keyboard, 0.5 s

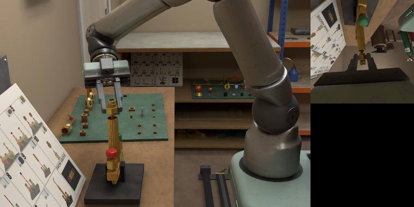R -109 337 899, 18 61 -77, 98 0 22, 27. Base. Camera 549, -1 35 94, 100 2 0

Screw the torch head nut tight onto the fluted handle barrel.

> a1 f12 x27
